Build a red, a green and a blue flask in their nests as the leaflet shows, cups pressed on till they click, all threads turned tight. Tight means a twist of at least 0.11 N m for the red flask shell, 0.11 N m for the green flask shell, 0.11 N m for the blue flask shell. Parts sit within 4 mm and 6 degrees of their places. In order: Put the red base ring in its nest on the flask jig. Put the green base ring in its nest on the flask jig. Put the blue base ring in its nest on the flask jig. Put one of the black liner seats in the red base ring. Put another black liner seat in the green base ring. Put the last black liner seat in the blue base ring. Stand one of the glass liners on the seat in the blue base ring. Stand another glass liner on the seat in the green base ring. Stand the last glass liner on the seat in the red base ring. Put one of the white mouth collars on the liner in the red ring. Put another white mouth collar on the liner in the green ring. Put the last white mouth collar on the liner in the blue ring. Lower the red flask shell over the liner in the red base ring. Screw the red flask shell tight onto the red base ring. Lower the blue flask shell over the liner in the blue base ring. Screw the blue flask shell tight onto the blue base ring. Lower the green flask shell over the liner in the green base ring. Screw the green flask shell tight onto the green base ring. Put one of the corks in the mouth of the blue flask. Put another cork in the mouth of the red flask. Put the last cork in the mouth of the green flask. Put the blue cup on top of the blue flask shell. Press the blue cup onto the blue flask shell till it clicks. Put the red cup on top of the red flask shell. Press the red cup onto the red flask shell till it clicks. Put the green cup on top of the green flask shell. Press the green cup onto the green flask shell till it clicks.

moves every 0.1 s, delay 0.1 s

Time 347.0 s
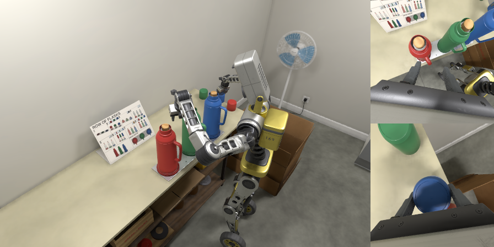C540 R576807718484596523581500559078e622727651 L490707512490591541597500525055e522687430

R470460479499485500500
R468461475500484500500
R469461473500484500500
R469461471499484500500
R471462470499484500500
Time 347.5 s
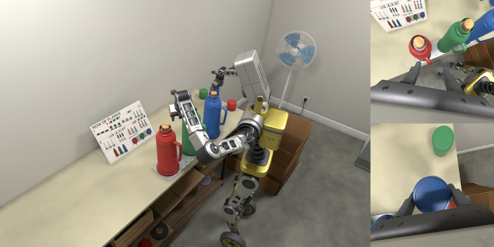C540 R562787708479596518564500577078e626718652 L490707512490591540597500525055e522687430

R474462469500484500500
R477461467500485500500
R480460466499485500500
R483460464499485500500
R486460463499486500500
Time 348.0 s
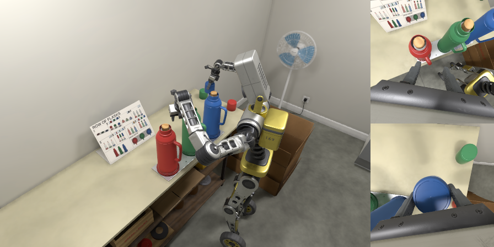C540 R547764689475596510536500593078e626713652 L490707512490591540597500525055e522687430

R489460462500486500500
R491460461499486500500e498488499
R493461460499487500500e497488499
R496462459499487500500e496488499
R498462459500487500500
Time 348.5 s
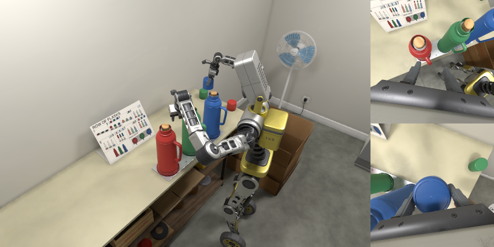C540 R542742667473596503512500599078e626708651 L490707512490591540597500525055e522688430

R501463458500488500500
R503465456499488500500
R506467455499488500500
R510470454499488500500
R515475453499489500500
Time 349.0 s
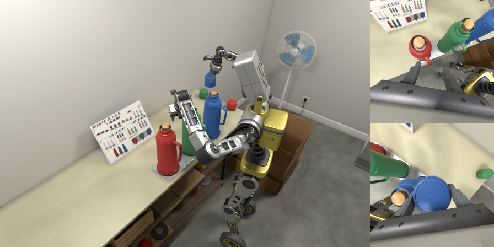C540 R544723644472596497489500599078e624702651 L490707512490591540597500525055e522688430

R519481452500489499500
R522491455500489499500
R522501462499490500500e511499499
R515509477498494500500
R506512491499497500500
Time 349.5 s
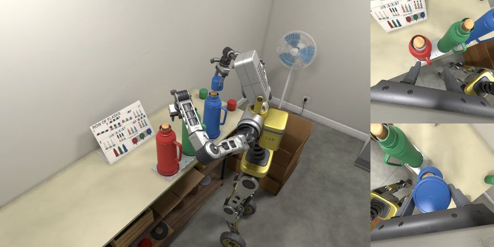C540 R554718621474596492470500595078e627699650 L490707512490591540597500525055e522687430

R501510498
R500506500
R500503500
hold
hold
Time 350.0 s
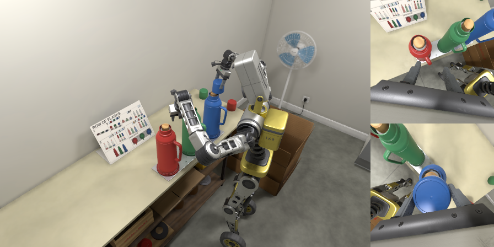C540 R555721620474596491468500595078e629701650 L490707512490591540597500525055e522687430

hold
R492504497500499500500
R484509494500498500500
R482510493500497500500
R486510494
R492512497500499500500
